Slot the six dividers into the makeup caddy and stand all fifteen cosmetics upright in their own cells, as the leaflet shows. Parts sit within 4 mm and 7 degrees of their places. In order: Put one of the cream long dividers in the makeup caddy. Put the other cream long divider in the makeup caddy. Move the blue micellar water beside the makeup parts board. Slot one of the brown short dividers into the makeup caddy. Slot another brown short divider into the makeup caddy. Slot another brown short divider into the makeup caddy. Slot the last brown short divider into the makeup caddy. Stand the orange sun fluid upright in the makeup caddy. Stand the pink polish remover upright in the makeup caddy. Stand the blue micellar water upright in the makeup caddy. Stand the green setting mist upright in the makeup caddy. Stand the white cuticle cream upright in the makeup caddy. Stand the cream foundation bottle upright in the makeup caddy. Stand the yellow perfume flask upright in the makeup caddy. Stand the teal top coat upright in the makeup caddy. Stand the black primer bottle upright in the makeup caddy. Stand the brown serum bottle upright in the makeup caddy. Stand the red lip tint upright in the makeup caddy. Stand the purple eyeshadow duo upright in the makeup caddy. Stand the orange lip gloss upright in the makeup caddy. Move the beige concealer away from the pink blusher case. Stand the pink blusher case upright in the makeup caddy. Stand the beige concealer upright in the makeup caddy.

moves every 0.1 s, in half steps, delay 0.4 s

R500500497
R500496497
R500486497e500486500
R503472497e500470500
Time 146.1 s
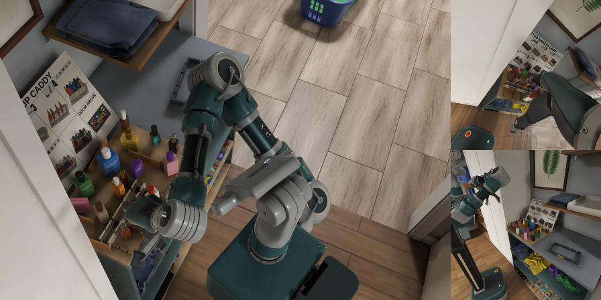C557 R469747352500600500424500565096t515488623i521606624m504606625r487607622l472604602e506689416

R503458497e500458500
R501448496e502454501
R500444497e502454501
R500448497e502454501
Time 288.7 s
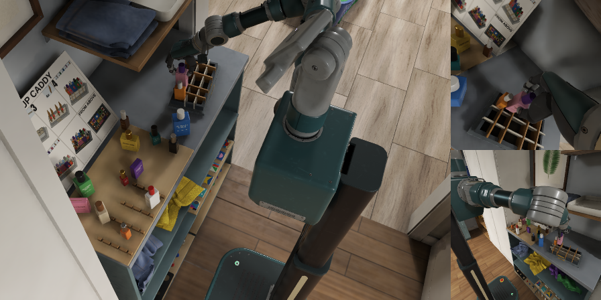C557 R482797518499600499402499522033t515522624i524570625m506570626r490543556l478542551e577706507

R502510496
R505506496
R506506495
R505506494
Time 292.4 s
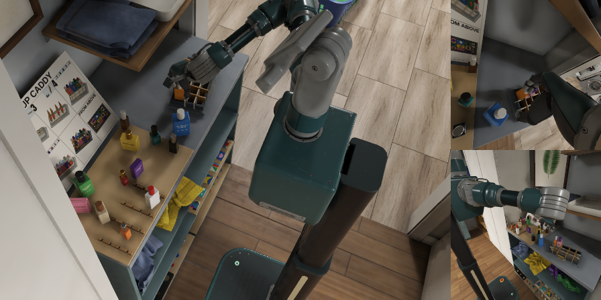C557 R482788488499600501454499589051t514514624i524579625m506580625r490540566l479539559e559709508

R501562482499514498500
R501546492
R502524496
hold
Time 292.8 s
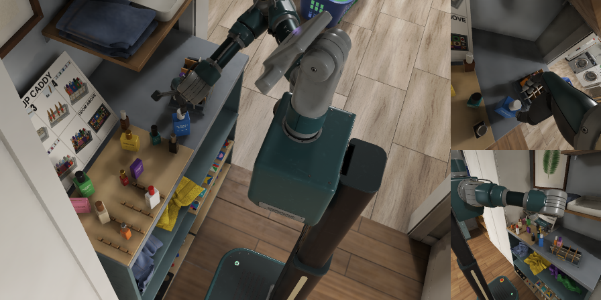C557 R482798480500600501476499597051t514514624i524579625m506580625r490540566l479539559e544715505

hold
hold
hold
hold
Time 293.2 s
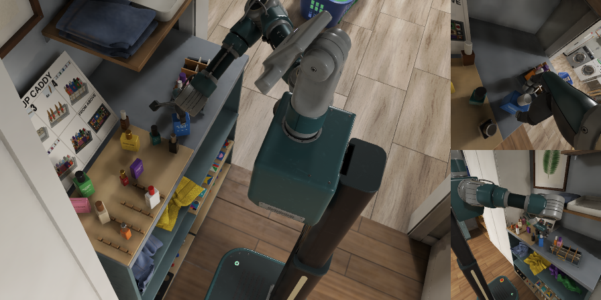C557 R482804480500600500478500598051t514514624i524579625m506580625r490540566l479539559e542719504

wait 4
R502498499
hold
hold
hold
R503506498e497496500
R503514498
R503524498503498500500
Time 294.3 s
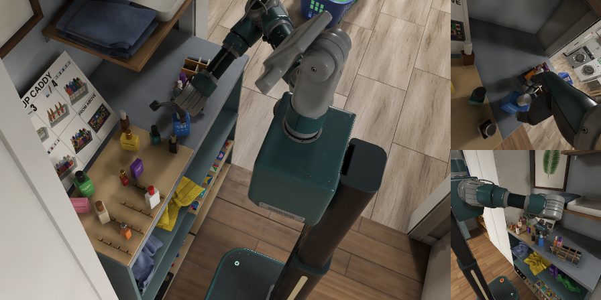C557 R482804480500600500478500597051t514514624i524579625m506580625r490540566l479539559e542719504

R503528498
R500518497500500500500
R500506497
hold
hold
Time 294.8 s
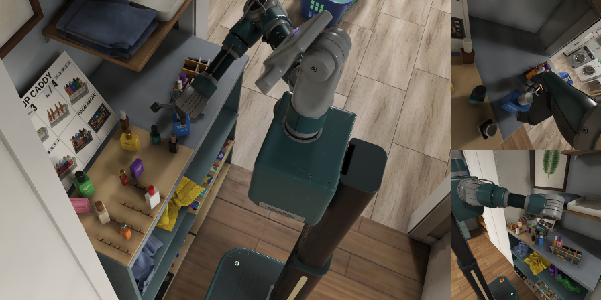C557 R483808480500600501477499597051t514514624i524579625m506580625r490540566l479539559e541720504

R500498497t501503500i500497500m500498500
Rt501505500i500495500m500496500
Ri500495500m500496500
Rt500505500i500495500m500496500
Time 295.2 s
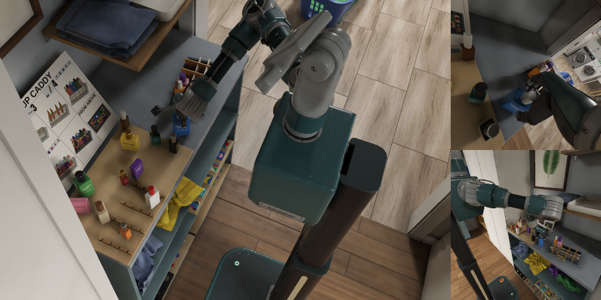C557 R483810480500600501477499597051t514514624i524579625m506580625r490540566l479539559e541721503

Rt500504500i500495500m500496500
Rt500504500i500495500m500496500
Rt500504500i500499500m500496500
Rt500499500i500501500m500496500
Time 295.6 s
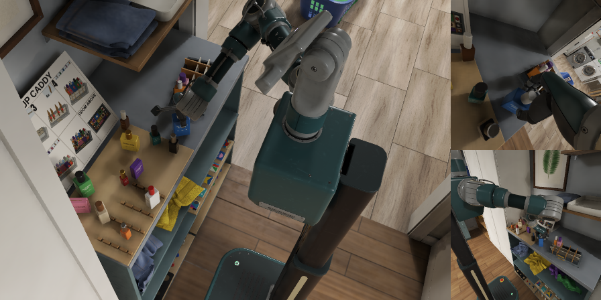C557 R483810480500600501477499597042t515518624i524574625m506576625r490540566l479539559e541721503

Rm500496500
R500498497t500505499i500496499m500499499
R500494497t501512498i499493499m500498499r500500498l500500498
R500488497t501517496i499491498m500496498r500500497
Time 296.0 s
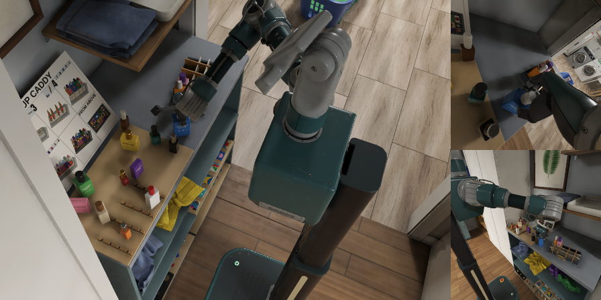C557 R483810480500600501477499597036t515521625i524572626m506571625r490540566l479539559e541721503

R502482499t501515497i499493499m500494499l501500497
R502478496i499492498m500494498r500500497
R502478496m500493498r500500497l501501497
R500484497
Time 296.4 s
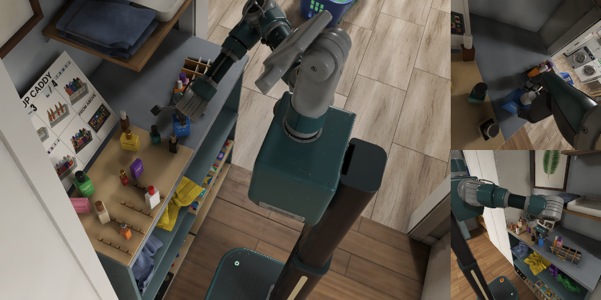C557 R483809480500600501477499597034t515522624i524571625m506571625r490540565l479539559e541720504

Rm500494498r500500497l500500498
Rr500500497l500500498
hold
R502496499
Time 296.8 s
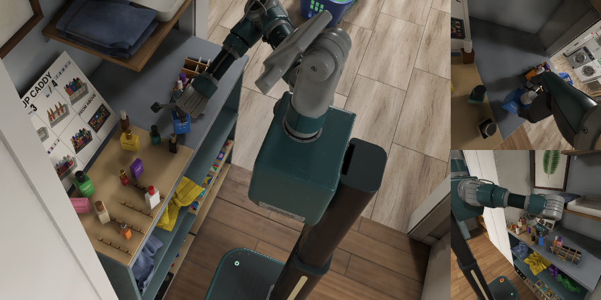C557 R483805480500600501477499597033t515523624i524570625m506571625r491540561l480539555e542719504

R503482498r499501498l500501498
R504464502501496502500
R513444515501488502500e544466513
R524434530500478500500e577454518
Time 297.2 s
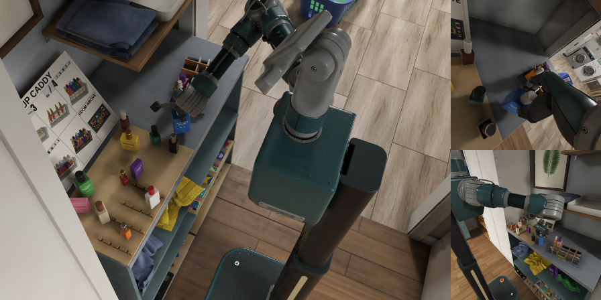C557 R483805480500600501477499597033t515522624i524570625m506571625r491540558l479540553e542719504

R537432545500470500500r500502499l500501499e612454515
R546436556500464500500e641460507
R552442561500462500500e653468493
R551450564501460502500
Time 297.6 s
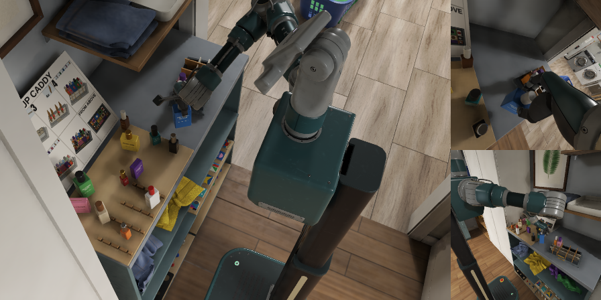C557 R484797482500600501472499596033t515522624i524570625m506571625r490540557l479541551e546715506

R548458569501460502500
R541466577500460500500
R529478588500462500500
R515490595498462501500
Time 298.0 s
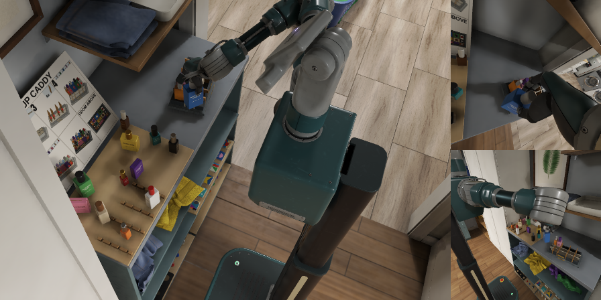C557 R494784495500600500448500586033t515522624i524570625m506570625r490542556l478542551e573707507

R499502597498460501500
R482512595501460502500
R465524577501462502500
R454532556501462502500
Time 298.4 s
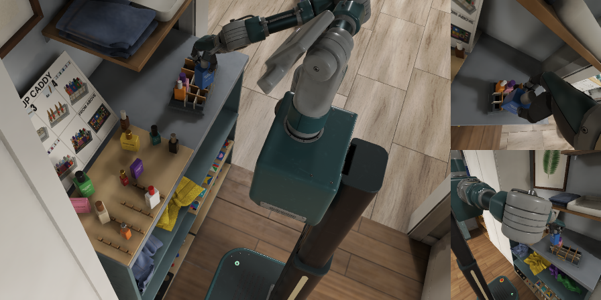C557 R501779512500600500427500568033t515522624i524570625m506570625r490542556l478542550e597705500

R446534527501464502500
R446536504501470502500
R456532487501478502500
R471526484501484502500
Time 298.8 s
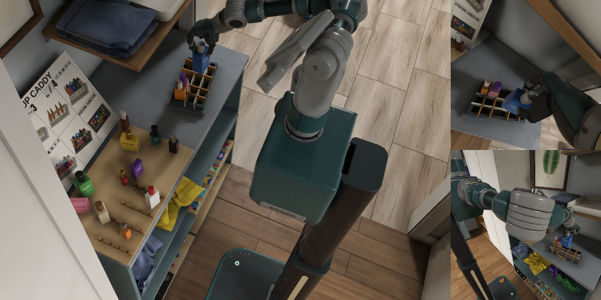C557 R495784531500600498409500542033t515522624i524570625m506570625r490542556l478542550e591705503

R488512487
R497504492
R502498496500500500500
hold
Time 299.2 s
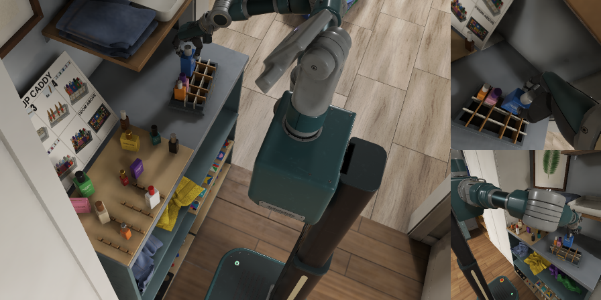C557 R486790532499600498404500527033t515522624i524570625m506570625r490542556l478542550e582706505

hold
hold
hold
R501496494
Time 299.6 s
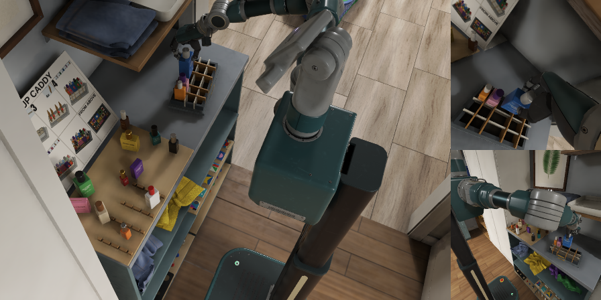C557 R485792531499600498403499524033t515522624i524570625m506570625r490542556l478542550e580707506

R500494493
hold
R501496494
hold
R502498496
hold
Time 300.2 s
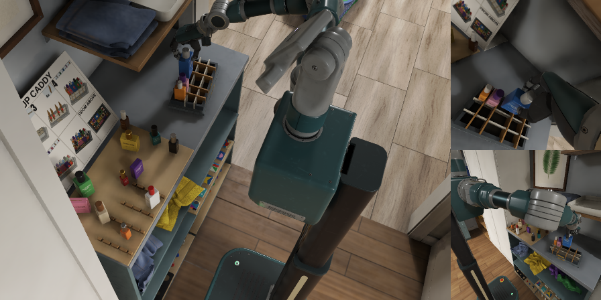C557 R485792531499600498403499524033t515522624i524570625m506570625r490542556l478542550e580707506

hold
hold
hold
R501500492
R502504489
R502504489
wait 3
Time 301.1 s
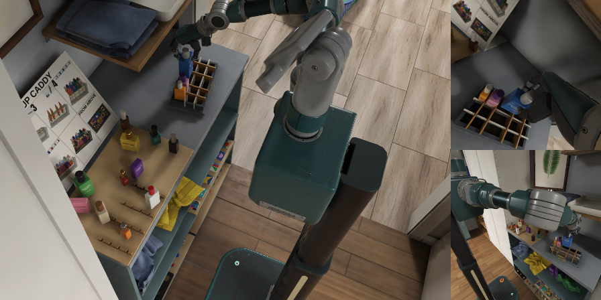C557 R485792531499600498403500524033t515522624i524570625m506570625r490542556l478542550e580707506

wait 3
R499496496498500501500
hold
R500502497
R502508496
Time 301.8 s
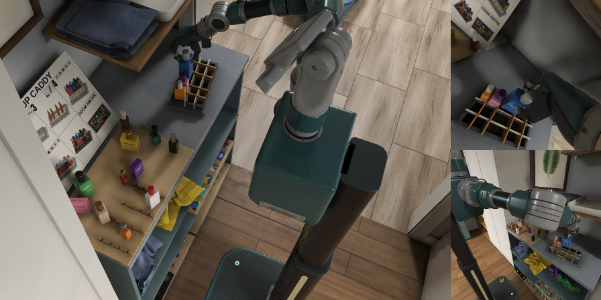C557 R485793530499600498403500524033t515522624i524570625m506570625r490542556l478542550e580707506

R502510496
R501510494
R501510494e492498503
R501510494e490498503
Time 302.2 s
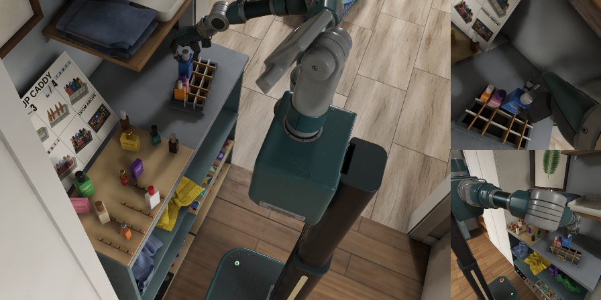C557 R485793530499600497403499524033t515522624i524570625m506570625r490542556l478542550e579707506

R500508497e491500501
R502510496e491502501
R504508495
R504506495
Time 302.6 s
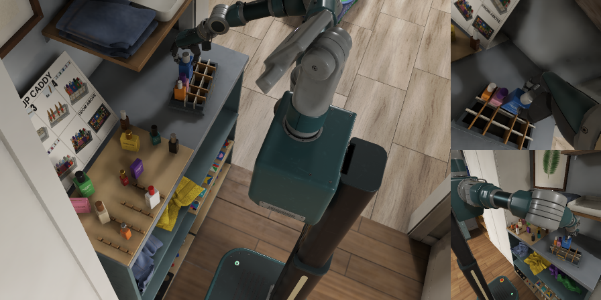C557 R485796530499600497403499524033t515522624i524570625m506570625r490542556l478542550e578707506

R505504494
R504504495
R503508493
R501512494
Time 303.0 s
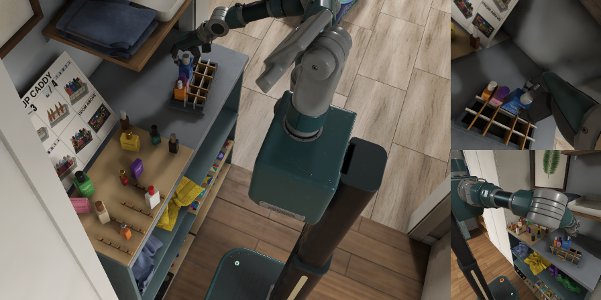C557 R485799530499600497403499524033t515522624i524570625m506570625r490542556l478542550e577707506

R499520496
R499526496
R499524496
R501512494
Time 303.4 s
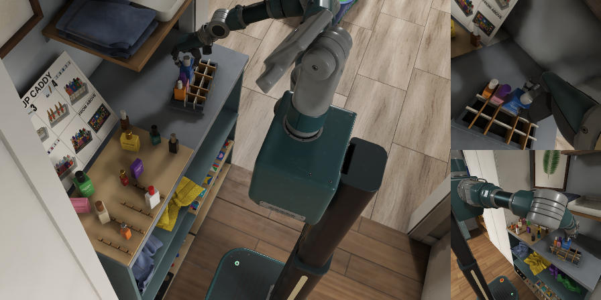C557 R486801530499600497403499524033t515522624i524570625m506570625r490542556l478542550e576708507

R501502494
hold
hold
R501498494
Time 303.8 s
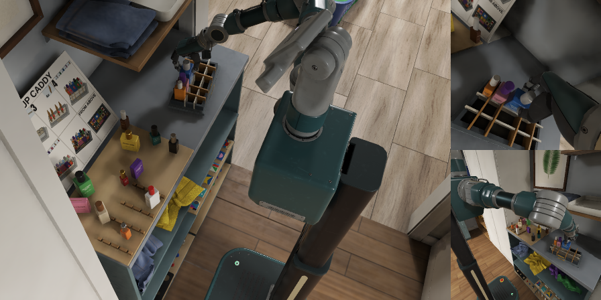C557 R485806530499600497403499524033t515522624i524570625m506570625r490542556l478542550e573709507

R501500494t502510498i500494499m500495499r500501500
R501498494t501504500i500498500m500498500
Rt500499500i500501500m500501500r500499500
R503496493t500499500i500501500m500501500r500499500
R503492493t500498500i500502500m500502500
R500478493t500498500i500502500m500502500
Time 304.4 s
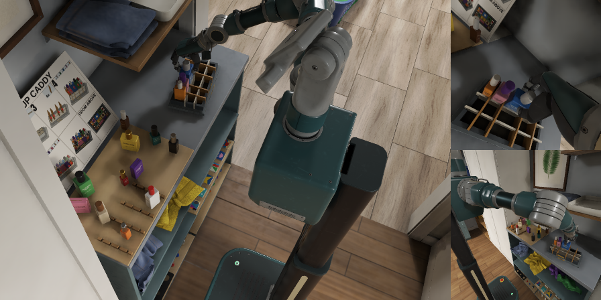C557 R485806530499600497403499524034t515522624i524571625m506571625r490543556l478542550e573710507

R499460488t500495500i500506500m500506500r500500501l500499501
R496440474500502500500t500494500i500506500m500506500r500498503l500499503
R489428458500504500500r500499506l500498506
R481430432500508500500r500499504
R474444413500510500500m500501500r500500503
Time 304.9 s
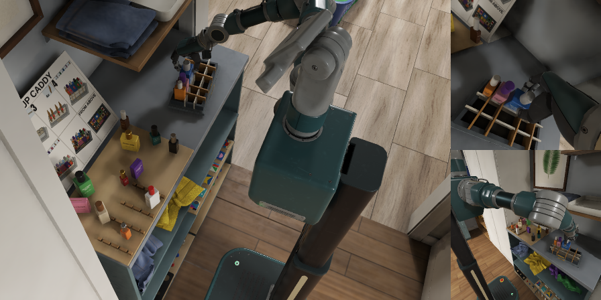C557 R485804530499600497403499524038t515520624i524573625m506573625r490542556l478542550e574709507

R469460399502512499500i500501500r500500502l501500502
R465474394502512499500
R461488392500514500500r500500502l501500502
R459496392500514500500r500500502l500500502e441504511
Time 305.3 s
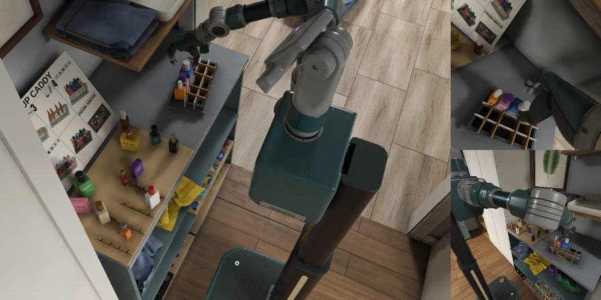C557 R482790520498600498404499528050t515514624i524579625m506579625r490540561l478539556e580706506

R457498393500514500500r500500502e424506508
R455498394500514500500r500500502e415510505
R454500395499514498500e403516499
R449500399499514498500e393518491
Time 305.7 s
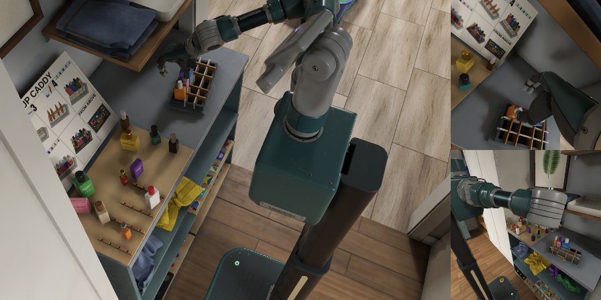C557 R475785499498600499407499537051t515514624i524579625m506579625r490540563l479539558e572707507

R443498401502514499500e385516485
R441498402502512499500e382518474
R438498404500512500500e383516464
R433500408500514500500
